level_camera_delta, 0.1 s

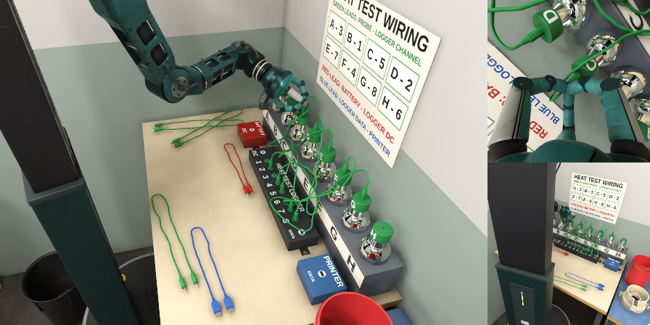R 187 571 919, 76 65 -5, -25 36 90, 0, tips 0 -10 138, 5 3 134, -9 5 138. Base. Camera 797, 1 65 76, 100 -1 0

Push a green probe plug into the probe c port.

R500514500500500501518t500522480i478487476m526485471 B500500500
